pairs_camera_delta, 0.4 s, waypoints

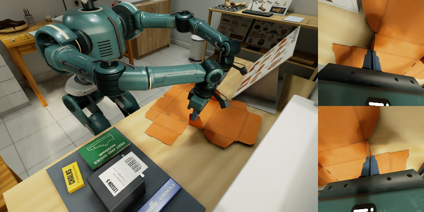R 140 42 695, -10 72 69, -55 54 -64, 2. L 253 -73 830, -10 72 69, -55 54 -64, 2. Base. Camera 1339, -1 -76 -64

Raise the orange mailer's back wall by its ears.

R: position x=-27 y=-3 z=+0 rotation rx=-15.6 ry=+15.2 rz=-17.8 grip=-2 | L: position x=-28 y=-5 z=+1 rotation rx=-15.3 ry=+15.1 rz=-18.2 grip=-2 | base forward=+0 left=+0 turn_left=+0.0
